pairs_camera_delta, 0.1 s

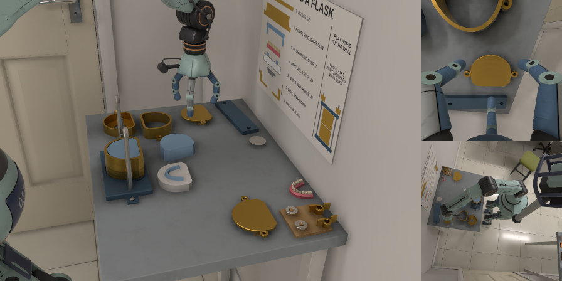R -48 -108 1230, -4 85 52, 13 -52 85, 102, tips 0 -59 147, 51 30 147, -51 29 147. Base. Camera 605, 3 -85 -53

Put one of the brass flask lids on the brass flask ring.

position x=+0 y=+4 z=+2 rotation rx=+0.3 ry=+0.2 rz=-0.2 grip=+1 thumb thumb_x=+0 thumb_y=+0 thumb_z=+0 index index_x=+0 index_y=+1 index_z=+0 middle middle_x=+0 middle_y=+0 middle_z=+0 | base forward=+0 left=+0 turn_left=+0.0
